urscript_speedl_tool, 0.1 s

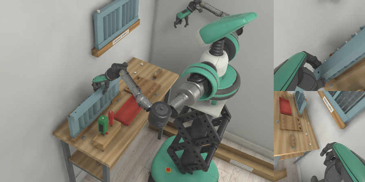R 388 974 1801, 0 100 1, -96 0 -26, 41, tips 16 9 116, 15 85 118, 6 43 74, -9 40 66, -21 39 59. L -145 1015 1090, -9 98 -17, 87 0 -50, 23, tips 15 -28 124, 23 -65 126, 6 -66 125, -10 -43 56, -22 -42 51. Base. Camera 1291, 4 68 74, 100 -6 0

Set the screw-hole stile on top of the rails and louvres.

speedl(in_tool([0.000, 0.000, 0.000, 0.00, 0.00, 0.00]), a=5) # right
rq_move(148) # right
set_thumb([0.000, 0.000, 0.000]) # right
set_index([0.000, 0.000, 0.000]) # right
set_middle([0.000, 0.000, 0.000]) # right
set_ring([0.000, 0.000, 0.000]) # right
set_little([0.000, 0.000, 0.000]) # right
speedl(in_tool([0.092, -0.167, 0.001, 0.00, 0.00, 0.00]), a=5) # left
rq_move(234) # left
set_thumb([0.000, 0.000, 0.000]) # left
set_index([0.000, 0.000, 0.000]) # left
set_middle([0.000, 0.000, 0.000]) # left
set_ring([0.000, 0.000, 0.000]) # left
set_little([0.000, 0.000, 0.000]) # left
set_base([0.000, 0.000, 0.00])
